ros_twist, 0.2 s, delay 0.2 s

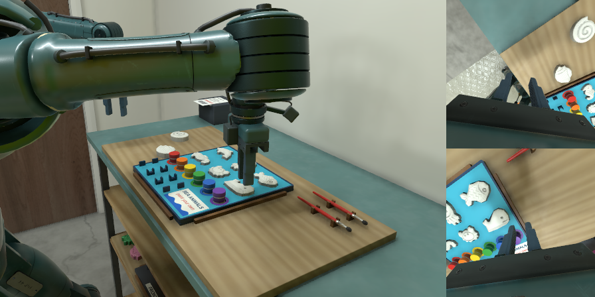R 460 -153 96, 0 0 -100, -25 -97 0, 20. L 329 310 135, 0 0 -100, 71 -70 0, 35. Base. Camera 71 -711 431, 48 80 -38, 86 -51 1

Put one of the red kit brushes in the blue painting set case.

right_twist: {linear: {x: 0.106, y: -0.096, z: 0.001}, angular: {x: 0.00, y: -0.01, z: 1.62}}
right_gripper: {position: 0.020}
left_twist: {linear: {x: 0.000, y: 0.000, z: 0.000}, angular: {x: 0.00, y: 0.00, z: 0.00}}
left_gripper: {position: 0.035}
cmd_vel: {linear: {x: 0.000, y: 0.000}, angular: {z: 0.00}}
